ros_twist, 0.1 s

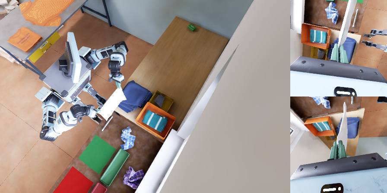R 490 -112 450, 22 48 -85, -97 1 -24, 3. L 493 136 451, 24 -29 -93, -97 -1 -24, 4. Base. Camera 1049 -251 1725, -24 31 -92, 83 55 -3

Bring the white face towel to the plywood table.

right_twist: {linear: {x: 0.000, y: 0.000, z: 0.000}, angular: {x: 0.00, y: 0.00, z: 0.00}}
right_gripper: {position: 0.002}
left_twist: {linear: {x: 0.000, y: 0.000, z: 0.000}, angular: {x: 0.00, y: 0.00, z: 0.00}}
left_gripper: {position: 0.000}
cmd_vel: {linear: {x: 0.005, y: 0.062}, angular: {z: 0.00}}
